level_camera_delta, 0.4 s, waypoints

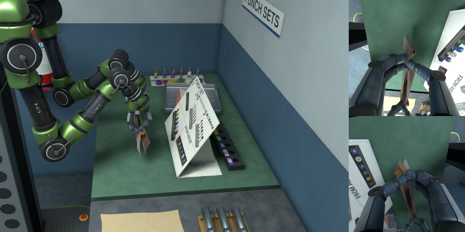R -108 791 1184, 0 100 0, -99 0 -10, 0, tips 0 -7 143, 12 6 144, -12 6 144. L -135 794 1358, -1 100 0, 99 1 17, 0, tips 0 7 142, 12 -8 144, -12 -7 144. Base. Camera 1798, 2 52 85, 100 -4 0

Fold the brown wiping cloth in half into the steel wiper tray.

R500500498t500516492i500487494m500489495 L500500498t500485492i500511495m500512495 B501506499
